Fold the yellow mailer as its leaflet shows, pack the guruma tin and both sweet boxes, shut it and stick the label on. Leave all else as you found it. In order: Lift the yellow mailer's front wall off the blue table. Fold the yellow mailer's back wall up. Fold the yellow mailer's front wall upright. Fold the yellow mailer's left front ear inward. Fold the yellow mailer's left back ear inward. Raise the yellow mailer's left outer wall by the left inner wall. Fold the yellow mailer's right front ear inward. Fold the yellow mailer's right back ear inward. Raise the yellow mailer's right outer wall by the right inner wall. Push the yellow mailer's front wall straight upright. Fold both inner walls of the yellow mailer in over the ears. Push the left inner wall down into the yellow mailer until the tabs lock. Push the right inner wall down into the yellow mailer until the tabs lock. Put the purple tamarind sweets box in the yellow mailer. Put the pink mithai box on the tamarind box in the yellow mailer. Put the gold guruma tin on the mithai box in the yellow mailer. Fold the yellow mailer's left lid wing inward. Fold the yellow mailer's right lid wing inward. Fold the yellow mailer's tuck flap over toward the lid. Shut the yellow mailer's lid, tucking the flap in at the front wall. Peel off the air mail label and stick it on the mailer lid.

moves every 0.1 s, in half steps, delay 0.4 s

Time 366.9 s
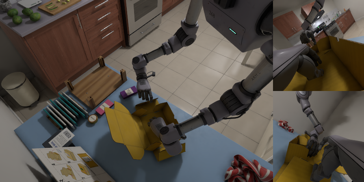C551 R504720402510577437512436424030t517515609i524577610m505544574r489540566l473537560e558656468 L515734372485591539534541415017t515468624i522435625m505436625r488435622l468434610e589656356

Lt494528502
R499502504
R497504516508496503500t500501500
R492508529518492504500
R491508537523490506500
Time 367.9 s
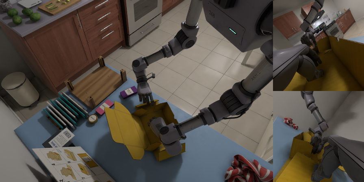C551 R504724403511583446517445418029t515516609i524577610m505544574r489540566l473537560e558656465 L515734373485591539534542415018t515469623i522435625m505436625r488435622l468434610e589656356

R491512537512494502500i500496499m500500497
R488512534t500506499i499494499m500500497r500500497l500500497
R492506523t500506499i500494499m500500497
R497502508t499499500i500500501m500500503r500500503l500500502
Rt500501500i500499501 Lt494528502
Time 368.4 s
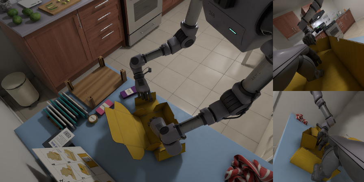C551 R501727414511593465527464411027t516517609i523575610m505544574r489540565l473537559e557656466 L515734373485591539534542415018t515469623i522435625m505436625r488435622l468434610e589656356

Rt500504501i500496501
Rt500504500
Rt500503500i500495500
Rt500502500i500495500
Ri500495500
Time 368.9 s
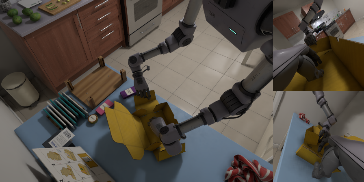C551 R499729418511594467528465410020t516522608i523570610m505543573r489540566l473537559e554655469 L515734373485591539534542415018t515469623i522435625m505436625r488435622l468434610e589656356

Rt500502500i500495500
Rt500503500i500495500
Rt500504500i500495500
Rt500504500i500495500
Rt500499500i500495500
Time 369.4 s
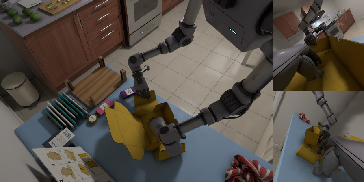C551 R499729418511594467528465410010t516527609i522562610m505544574r489540566l473537559e554655469 L515734373485591539534542415018t515469623i522435625m505436625r488435622l468434610e589656356

Ri500495499
Rt500504498i500498498m500500499r500500499
Rt501511496i500494496m500500497r500500497l500500498
Rt501516494i499490494
Rt502516493i499490494m500500497r500500497l500500497
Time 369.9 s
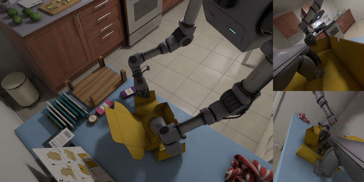C551 R500729418511594467528465410004t516530609i521554610m505544574r489540567l473537559e554655469 L515734373485591539534542415018t515469623i522435625m505436625r488435622l468434610e589656356

Rt502516493i499492495m500500497r500500497
Rm500500497r500500497l500500498
Rm500500497r500500497l500500498
Rm500500497r500500497l500500498
Rm500500497l500501498
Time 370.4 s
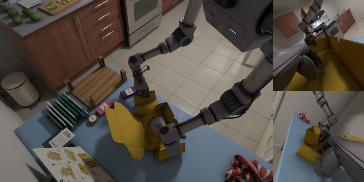C551 R500729419510594467528465410000t515533608i521547606m505544572r489540563l473537557e555655469 L515734373485591539534542415018t515469623i522435625m505436625r488435622l468434610e589656356

Rm500500497r500501497l500501498
hold
Rm500500497l500501498
R501496496r500501499
R504478489
R507460481i499491494m500499498r500501499l500501499
R509454474 Lt495528502
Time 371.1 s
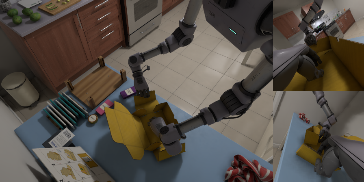C551 R500729419510594467527466410000t515533609i521547607m505546567r488541557l473538553e555655469 L515734373485591539534542415018t515469623i522435625m505436625r488435622l468434610e589656356

R511456468
R512460464
R514462458i499489491
R516468455
R516474453
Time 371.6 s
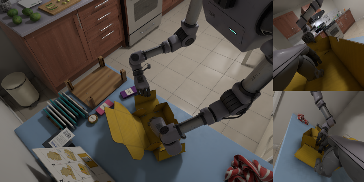C551 R501722415510594467527466410000t515533609i521548608m505546563r488543555l472540551e559656469 L515734373485591539534542415018t515469623i522435625m505436625r488435622l468434610e589656356

R517480451
R518486447
R519492445t502514494i499485488 Lt494528502
R518498449
R512500466t502513496
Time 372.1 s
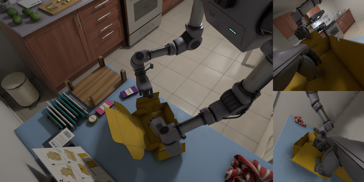C551 R504712405510594468527466410000t515534608i521551610m505545563r488543555l472540551e565657461 L515734373485591539534541415018t516469624i522435625m505436625r488435622l468434610e589656356

hold
hold
hold
R494510523t502514496i499480483
R486518546t502517494i498478480 Lt494529501
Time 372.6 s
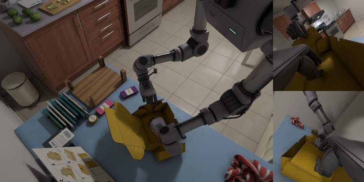C551 R509709392510594467527466410000t515534607i521553611m505545563r488543555l472540551e570656447 L515734372485591539534541415018t515468624i522435625m505436625r488435622l468434610e589656356

R483526555
R486530546t502513496i499482486
R491526531t501504499i500493496
R496516511t500499500i500500501
R499508502i500501500
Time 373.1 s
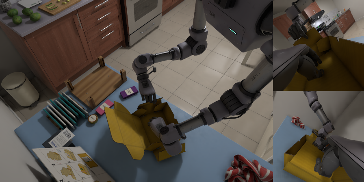C551 R507711397510594468527466410000t515534607i521553611m505545563r488543555l472540551e568657453 L515734373485591539534541415018t515469624i522435625m505436625r488435622l468434610e589656356

hold
Rt500499500i500501499
Rt500496501i500503499
Rt500492501i501508498m500499503r500499503l500499503
Rt500488501i501513498m500498507r500499505l501498505
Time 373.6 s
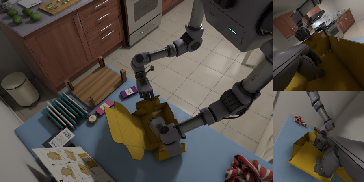C551 R505715404510594467527466410002t515533607i521554612m505545563r488543555l472540551e564657460 L515734373485591539534541415018t515469623i522435625m505436625r488435622l468434610e589656356

Rt500490502i501513499m500498508r500499505l501498505
Rt500490502i501511500m500500506r500499506l500499505
Rt500490506i501510500m500500504r500499505l500500504
Rt500489510i501510504m500500503r500499504
Rt500491511i501508507m500500503
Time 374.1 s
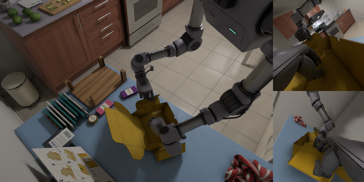C551 R504715404510594467528465410013t515525607i522563610m505544567r488542558l473539553e564657460 L515734373485591539534542415018t515469623i522435625m505436625r488435622l468434610e589656356

Rt500495506i500506506
Rt500499501m500501502
Rt500501498
Rt500502497
R502496501t500502496
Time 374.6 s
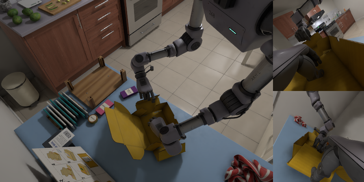C551 R505715404511594467528465410039t515508619i524581614m505543574r489540565l473538559e564657460 L515734373485591539534542415018t515469623i522435625m505436625r488435622l468434610e589656356

R502468501m500500499
R502436501
R501422503
R502428501500500500500
R500454500
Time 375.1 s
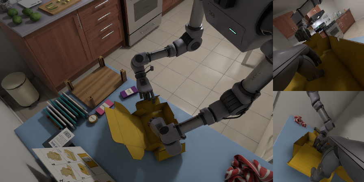C551 R505715404511594467528465410040t515509617i524583617m505544576r489540566l473538559e564657460 L515734373485591539534542415018t515469623i522435625m505436625r488435622l468434610e589656356

hold
Lt494528501
hold
Lt494528502
hold
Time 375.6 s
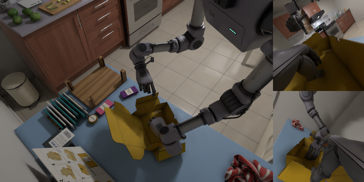C551 R505698404510594467528466410039t515510616i524583617m505544575r489540566l473538559e567656462 L515734373485591539534542415018t515469623i522435625m505436625r488435622l468434610e589656356

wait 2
R534504501496506501500t500502497i500497497
R565510501489514501500t500506493i500494493
R580522500485520499500t500509494i499492494
R573530496484522499500t500510496i499491497
R568538492482522498500t500510498i499490499
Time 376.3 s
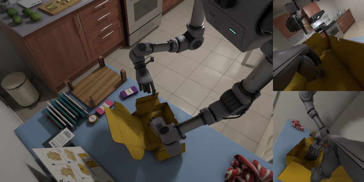C551 R505698404510594467528465410039t515510616i524583617m505544575r489540566l473538559e567656462 L515734373485591539534542415018t515469623i522435625m505436625r488435622l468434610e589656356

R563544488481522500500t500510499i499490499
R560552487481522500500t500509500i499490500
R554556485481522500500i499490500
R547560480482524498500t500504500i500495500
R539562480482524498500t500504500i500495500 Lt494527502
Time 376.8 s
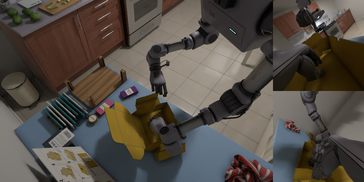C551 R523704402504589454512454412020t516522609i523571610m505544575r489540566l473538559e589651468 L515734373485591539534542415018t515469623i522435625m505436625r488435622l468434610e589656356

R525566477484522499500t500501500i500499500 Lt495527502
R510564476485518499500t500500498i499493497m500499498r500500499 Lt495527503
R488532479491510501500t500499500i500499500m500499499r500500501
R473500486t500503500r500500501 Lt495527503
R469492491t500504499i500499499r500500502
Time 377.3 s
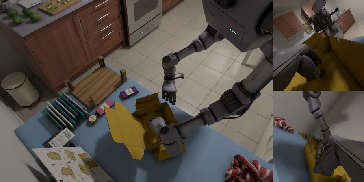C551 R536719397493579439493438422004t516532609i522558610m505544575r489540566l473538559e599648467 L515734373485591539534542415018t515469623i522435625m505436625r488435622l468434610e589656356

R473492493t501510496i499492495m500500497r500500499l500500498
R475492492t500502500i500501500m500500501r500500502l500500501
R477492492l500500501
R488494498 Lt494529501
Rt500499501i500502501
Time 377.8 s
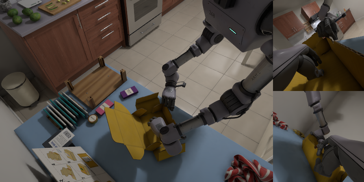C551 R533726391487574434486433427000t516535608i522555609m505543574r489540564l473538559e593650463 L515734372485591539534541415017t515468624i522435625m505436625r488435622l468434610e589656356

hold
Ri500501501
R501498503
R507486505i500501501 Lt494529501
R515476505
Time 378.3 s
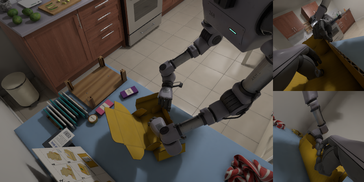C551 R529724390487574434486433427000t516537608i522556609m505543575r489540566l473538559e591651462 L515734372485591539534541415017t515468624i522435625m505436625r488435622l468434610e589656356

R528472510
R531468515
R504450527502502501500i500500499
R466434537506504500500
R434440537508504501500
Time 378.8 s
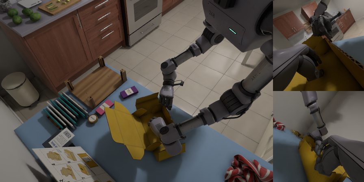C551 R531721391487574434486433427000t516537608i522557610m505543575r489540566l473538559e594650463 L515734373485591539534542415018t515469623i522435625m505436625r488435622l468434610e589656356

R412456529506504502500
R399470522506504502500
R394480518506504502500
R392488513508504503500 Lt495529501
R390492511508504503500 Lt495529502
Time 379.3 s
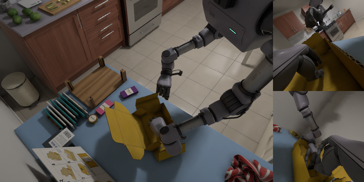C551 R524707399485577438484436424000t516537608i522557609m505543575r489540566l473538559e600646471 L515734373485591539534542415018t515469623i522435625m505436625r488435622l468434610e589656356

R394498508506504500500
R394504506506504500500
R395508504
R396512502506502502500
R394516500506504502500
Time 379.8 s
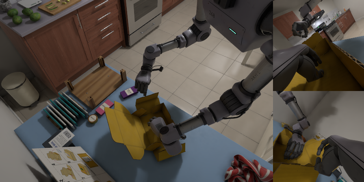C551 R494702403482580443483441421000t516537608i522557609m505543575r489540566l473538559e579653475 L515734373485591539534542415019t515469623i522435625m505436625r488435622l468434610e589656356

R395520498506504502500 Lt495528502
R396526494
R405528486504502501500
R454518461
R505508436
